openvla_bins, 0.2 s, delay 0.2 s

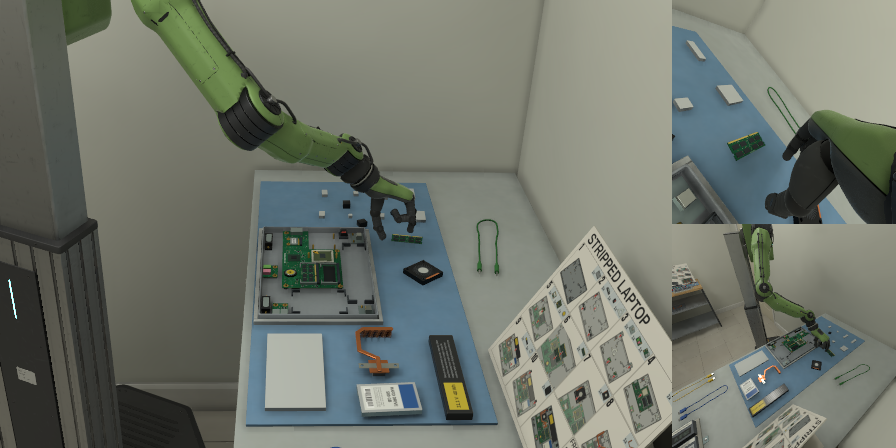R 128 13 1837, 12 92 38, 94 -23 25, 30, tips 15 16 124, 15 78 125, 7 43 74, -10 40 66. Base. Camera 978, 4 -87 -49

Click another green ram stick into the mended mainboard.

134 122 146 139 149 148 79 128 128 128 128 128 128 128 128 128 128 128 128 128 128 128
